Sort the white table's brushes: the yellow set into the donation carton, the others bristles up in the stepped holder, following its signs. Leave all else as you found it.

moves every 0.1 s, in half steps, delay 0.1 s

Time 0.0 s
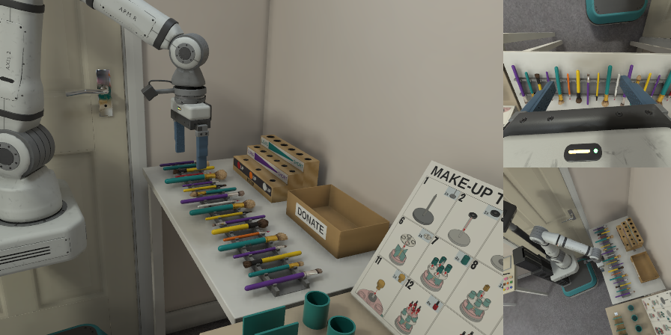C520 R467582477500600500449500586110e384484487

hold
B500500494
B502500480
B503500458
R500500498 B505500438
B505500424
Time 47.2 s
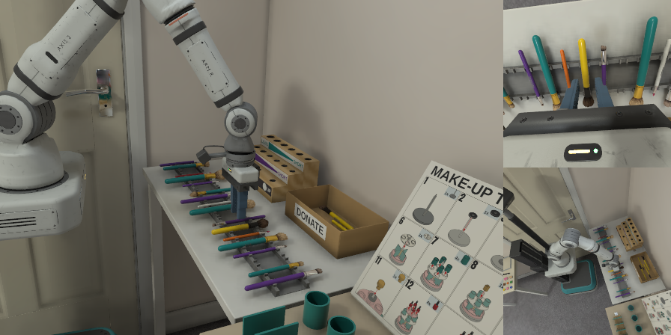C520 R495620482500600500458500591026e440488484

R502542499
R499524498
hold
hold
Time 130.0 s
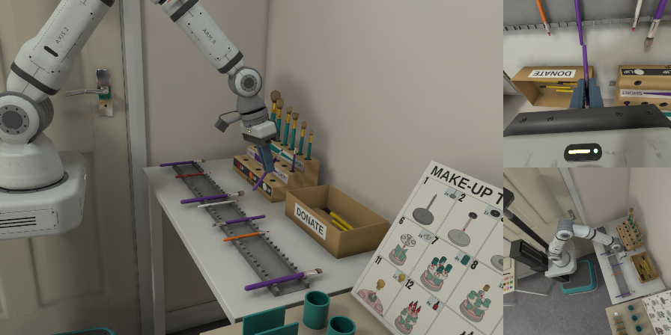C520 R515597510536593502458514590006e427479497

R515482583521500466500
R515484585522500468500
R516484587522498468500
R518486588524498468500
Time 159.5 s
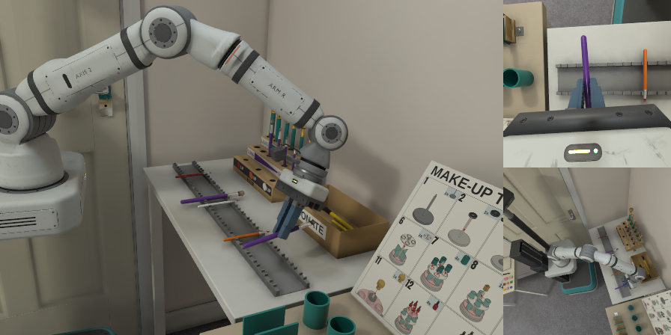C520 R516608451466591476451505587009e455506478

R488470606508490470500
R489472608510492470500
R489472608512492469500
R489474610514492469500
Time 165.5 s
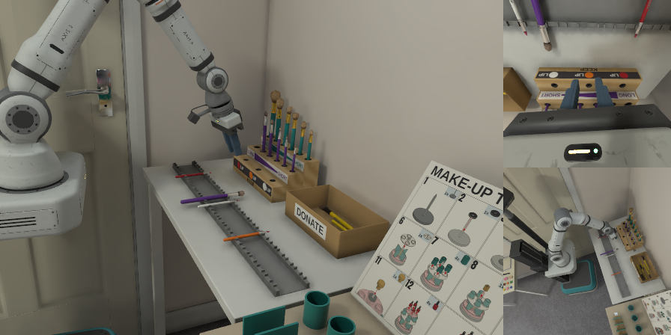C520 R490603551524596512449502586026e421478514

R474518447479504534500
R474518449479504536500
R473518452479506536500
R475518453479506536500
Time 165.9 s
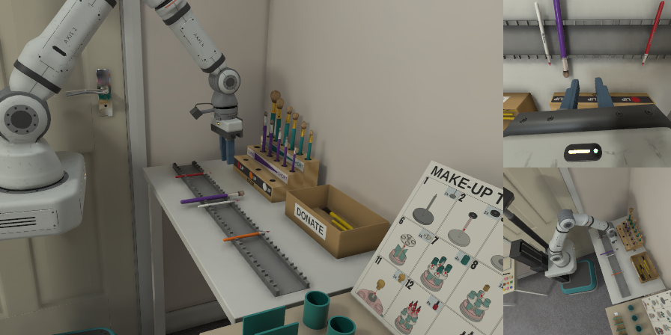C520 R485607541499600498451502587026e426482514

R476518455481506535500
R478518456481506535500
R478520456482506537500
R479522458484506536500
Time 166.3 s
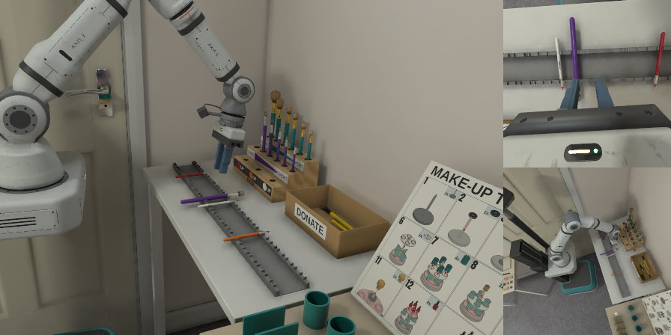C520 R480610532474595485455501589026e435489515

R480522462485506534500
R484522467486504529500
R487522477490502522500
R491522484493502517500
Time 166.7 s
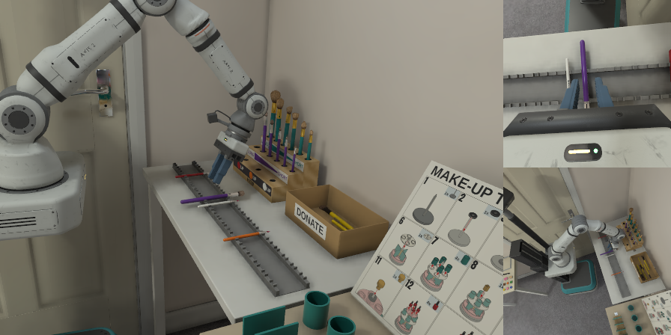C520 R477615525454586478457500590026e444497515

R495514491
hold
R500500500500500500500
hold
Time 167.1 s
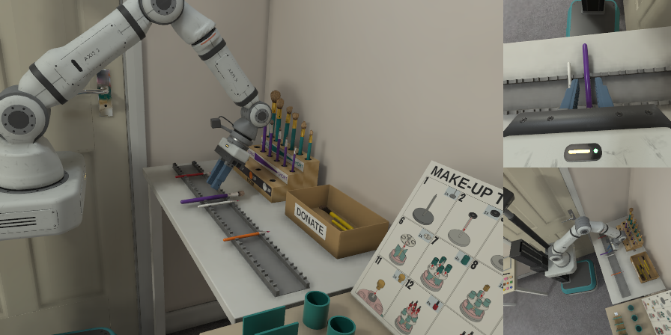C520 R476617524450584477458500591026e446500515

R500504500
R500520500
R501538502
R501548502
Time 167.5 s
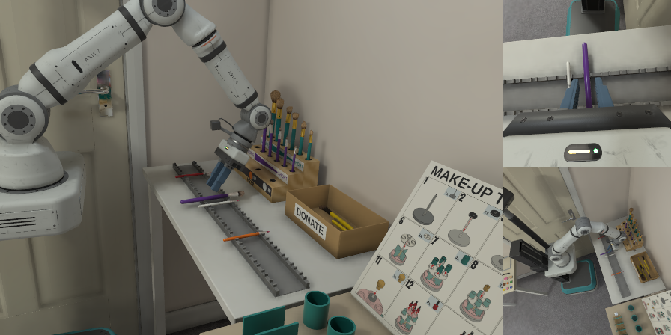C520 R476621524450584477458500591026e448502516

R500542500
R500524500
R500510500
hold
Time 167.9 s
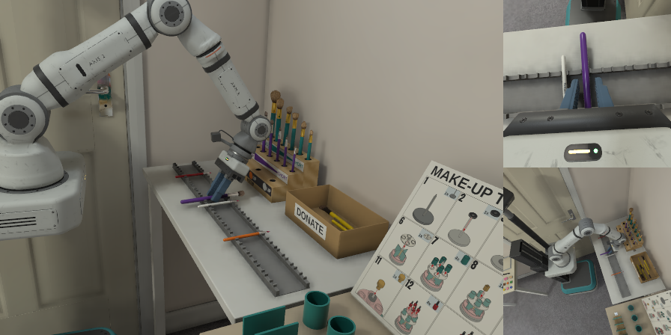C520 R476627524450584477458500591026e450506517

R498500499500500500474
R500498500
hold
hold
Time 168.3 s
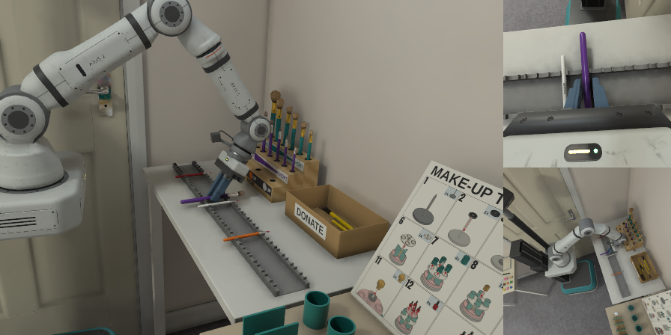C520 R476627524450584477458500591011e450506517

hold
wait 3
R500480500
R501460502
R503438511503498491500
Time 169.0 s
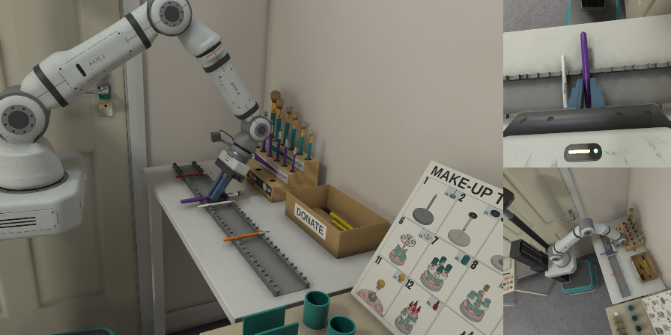C520 R476624524450584477458500591010e448503517

R507432523507496483500
R510434534511494474500
R515446542514494469500
R516456547517492466500
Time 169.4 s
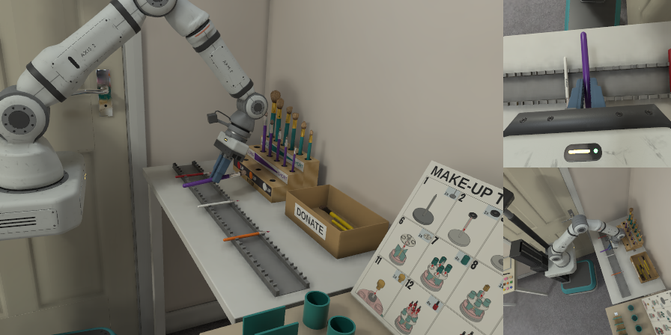C520 R478611529463591481455501589010e437491516

R517460549517492468500
R517464549517492468500
R519468551519494467500
R518470553519494467500
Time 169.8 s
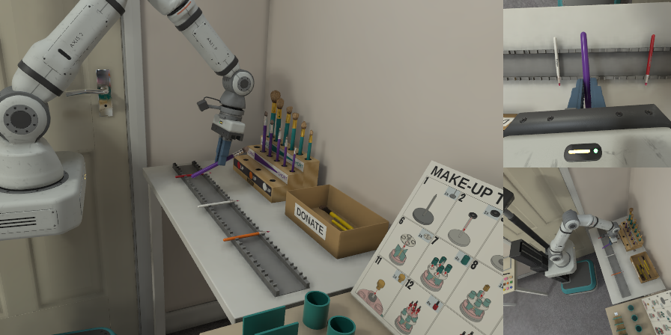C520 R482604539487599491451502587010e427482515

R518470553519494467500
R519472555519492467500
R521474556522492468500
R524474558522494468500
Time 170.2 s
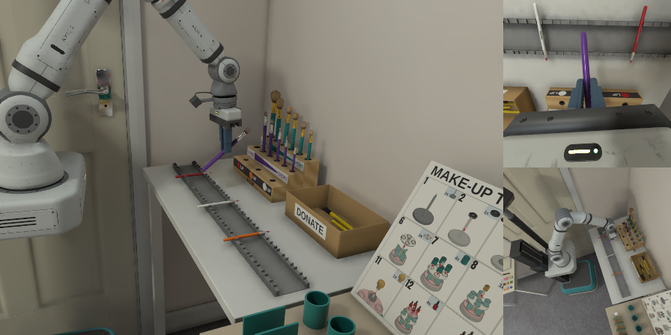C520 R486598550510599504447502585010e419477514

R524474558522494468500
R522474560522494468500
R523476562522494468500
R526476565522494468500
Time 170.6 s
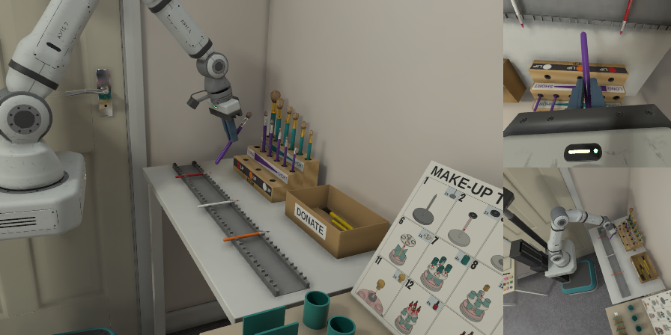C520 R491593562532593520444502583010e414475515

R527476567524494470500
R529478568524494470500
R531480568524494470500
R533482574524494470500
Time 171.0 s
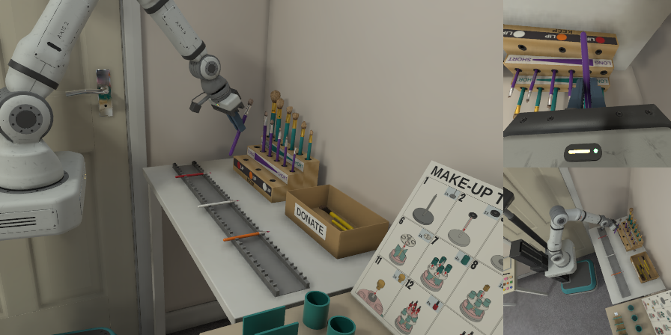C520 R497588576549580535441501580010e414476518

R535484575525496472500
R539488574523496474500
R541492567520496477500
R537496552514498483500
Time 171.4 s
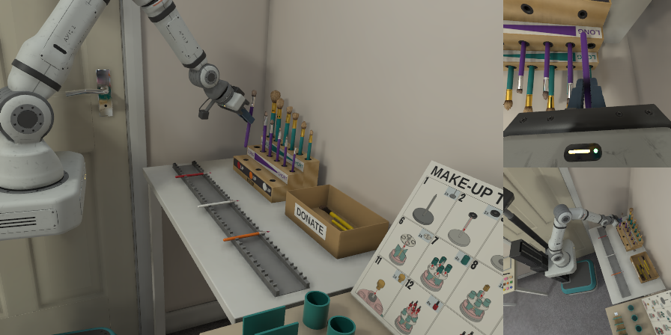C520 R505585591562562548438500579010e419482525

R530500537509498489500
R518500519
hold
hold
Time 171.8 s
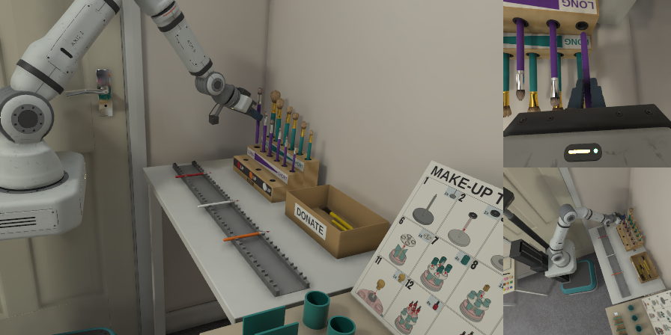C520 R510585598565555552437500578010e422485528

hold
hold
R498508499
R497518497
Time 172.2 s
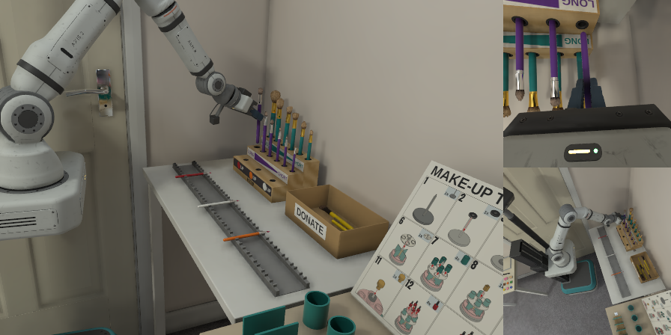C520 R510586597565555552437500578010e422485528

R498524499
R499526498
R500530500
R500536500
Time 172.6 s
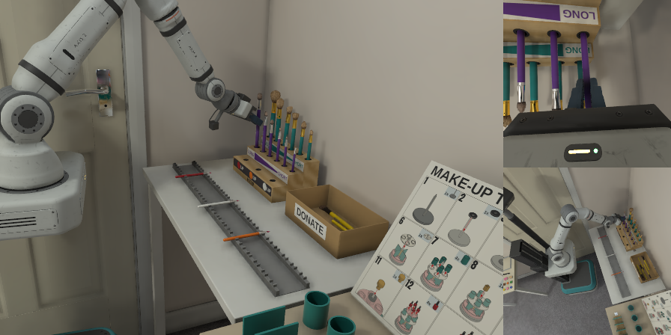C520 R510591597565555552437500578010e425488530

R500540500
R500536500
R499522498
R500508500
